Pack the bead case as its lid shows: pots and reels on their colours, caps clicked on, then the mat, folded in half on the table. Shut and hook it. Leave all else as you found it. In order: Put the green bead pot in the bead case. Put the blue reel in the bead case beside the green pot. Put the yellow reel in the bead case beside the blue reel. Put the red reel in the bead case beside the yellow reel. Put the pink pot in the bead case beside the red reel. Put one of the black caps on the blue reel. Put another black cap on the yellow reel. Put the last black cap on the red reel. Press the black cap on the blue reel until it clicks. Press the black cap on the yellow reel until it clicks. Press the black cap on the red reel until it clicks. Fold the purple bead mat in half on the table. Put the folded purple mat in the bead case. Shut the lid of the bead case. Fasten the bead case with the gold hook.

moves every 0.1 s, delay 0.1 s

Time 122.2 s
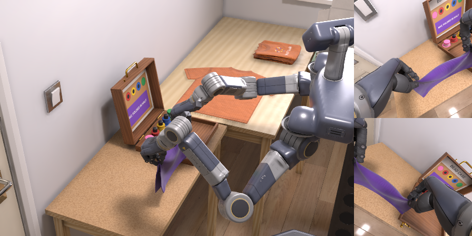C533 R502771640498600494405500531000t514535624i522548625m505547625r490543556l478542551e569755693 L483771595511598518588500452000t516464625i524450626m502453624r490457556l478458551e546774541

hold
hold
hold
R507499510 L507499510
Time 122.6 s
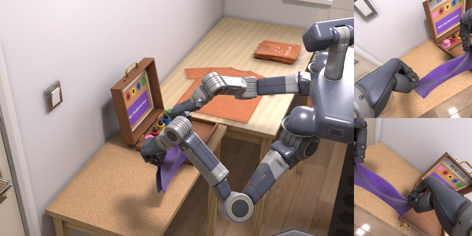C533 R502771640498600494405500531000t514535624i522548625m505547625r490543556l478542551e569755693 L483771595511598518588500452000t516464625i524450626m502453624r490457556l478458551e546774541

R514499521 L514499520
R522499533 L522499533
R528499542 L528499541
R530500546e520514539 L531499545e492502514
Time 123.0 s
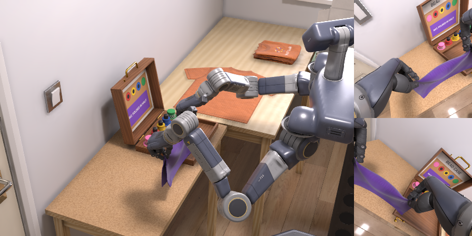C533 R511770653497600494405500531000t514535624i522548625m505547625r490543556l478542551e574760704 L491771608510598518588500452000t516464625i524450626m502453624r490457556l478458551e544776545

R530500546e523512538 L531499546
R530500546e525512535 L530499545
R531499546e528514533 L530499545
R531499546e532508536 L530500546
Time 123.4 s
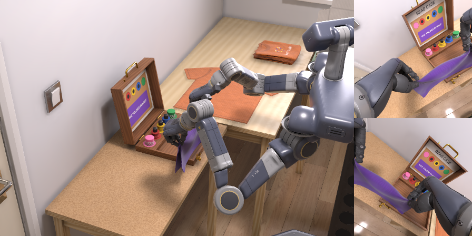C533 R522771670497600493405500531000t514535624i522548625m505547625r490543556l478542551e582764717 L503771625510598518588500452000t516464625i524450626m502453624r490457556l478458551e541776550

R530500546e538496543 L530500546
R529502545e542495541 L530502544
R528506543e543506530 L529506542
R524512538e542517519 L524512538500499501500
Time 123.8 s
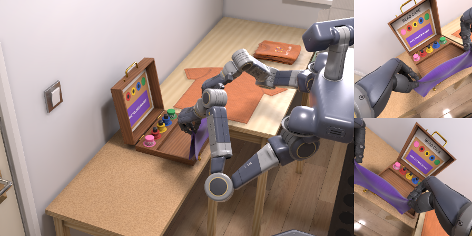C533 R536772692497600493405500531000t514535624i522548625m505547625r490543556l478542551e604766736 L517772647510598518588500452000t516464625i524450626m502453624r490457556l478458551e534773566

R517518534500500500500e539521511 L516517534501499501500
R499520529501501502500e528519504 L498520528502500502500
R481521524501501503500e515515499 L480522522502500503500
R470523518502500504500e505514494 L469523516502499504500
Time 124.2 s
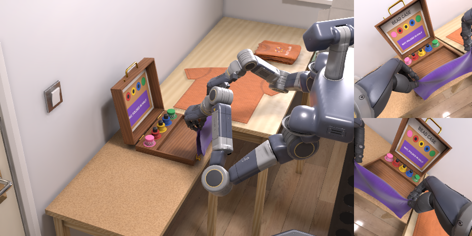C533 R538779705495600494405498532000t514535624i522548625m505547625r490543556l478542551e615773739 L518779659508598519588502453000t516464625i524450626m502453624r490457556l478458551e534775572

R467524514502500505500e500518489 L466524513503499505500
R469525512502501506500e500518488 L468526511503499505500
R471527512502501506500e502516490 L470528510503498505500
R474529511502501506500e503515491 L472529509503498506500
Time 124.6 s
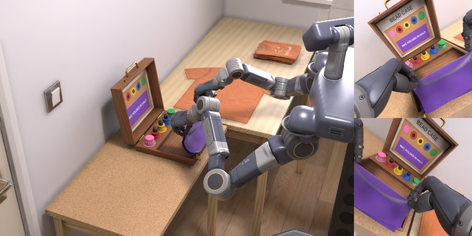C533 R522792712488599497406490532000t514535624i522548625m505547625r490543556l478542551e617781735 L503792667501597523589510455000t516464625i525450626m502453624r490457556l478458551e537781573

R476530510502500506500e503514491 L475529508503499506500
R479527508502500506500e503512491 L479527506503499505500
R483523506502501505500e501510492 L482523505503499504500
R487519505 L486519504502499503500
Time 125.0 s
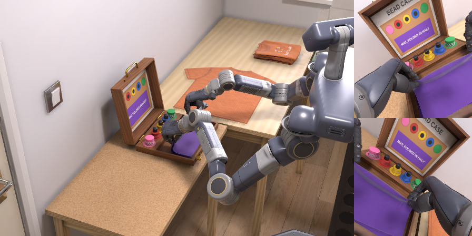C533 R513804717481598499407482532000t514535624i522548625m505547625r490543556l478542551e618786731 L493804671493596527588518457000t516463625i525450626m502453624r490457556l478458551e541786573

R489515504501500503500 L489516503501499502500
R494509502 L493509502
hold
L501499499
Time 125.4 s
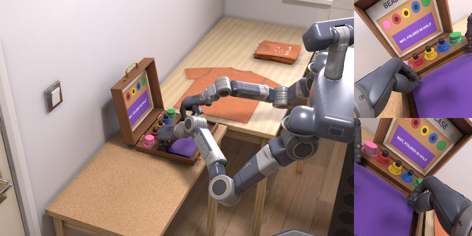C533 R509809718478598500407479532000t514535624i522548625m505547625r490543556l478542551e618788730 L489809672492596527588520457000t516463625i525450626m502453624r490457556l478458551e542787574

hold
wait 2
R500499499
L500500499
R500499499
